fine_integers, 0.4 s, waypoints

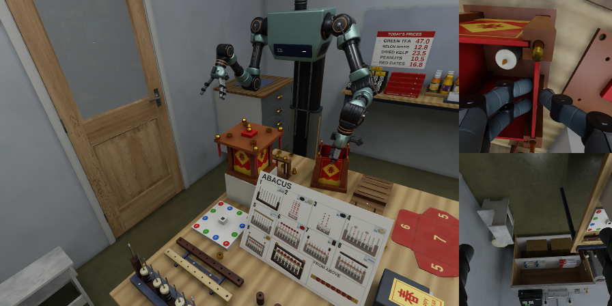R 541 -238 378, 56 0 -83, 0 100 0, 126, tips 0 -75 146, 12 74 147, -12 74 147. L 482 409 157, 0 -19 -98, 96 29 -6, 6, tips 0 12 145, 12 -11 146, -12 -11 146. Base. Camera 1465 702 795, -63 -58 -52, -64 76 -8
54141,-23826,37809,13,25426,-27,12610,0,-7491,14557,1151,7366,14673,-1151,7366,14673,48200,40878,15731,17947,24340,-2338,618,0,1212,14483,1151,-1110,14610,-1151,-1121,14621,0,0,0

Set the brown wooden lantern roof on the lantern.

54112,-23798,37838,-5,25396,-30,12610,0,-7487,14559,1152,7360,14675,-1152,7360,14675,48205,40841,17218,17824,24397,-2317,1112,0,1406,14483,1151,-1369,14611,-1151,-1379,14621,21,-15,0
